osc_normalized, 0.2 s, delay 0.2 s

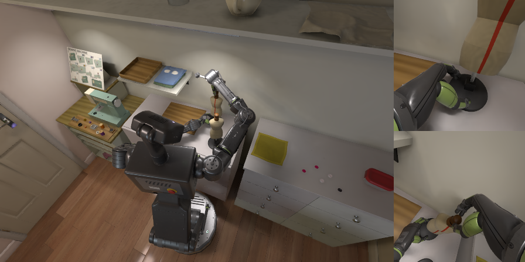R 629 -174 320, -1 -1 -100, 96 -27 -1, 26, tips 15 26 124, 24 68 126, 7 67 125, -10 42 56, -22 42 51. L 618 -148 25, 25 -69 -67, -96 -26 -9, 61, tips 20 -10 125, 23 -86 125, 8 -86 125, -9 -41 65, -21 -40 58. Base. Camera -318 -268 1147, 58 16 -80, 17 -98 -7

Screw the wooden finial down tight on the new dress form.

[0.004, -0.001, -0.004, -0.002, 0.004, 0.509, 0.41, 0.000, 0.000, 0.000, 0.000, 0.000, 0.000, -0.006, 0.007, 0.000, 0.000, -0.011, 0.011, 0.003, -0.004, 0.019, 0.000, 0.000, 0.000, 0.000, 0.000, 0.000, -0.33, 0.000, 0.000, 0.000, 0.000, 0.000, 0.000, 0.000, 0.000, 0.000, 0.000, 0.000, 0.000, 0.000, 0.000, 0.000, 0.000, 0.000, 0.000]
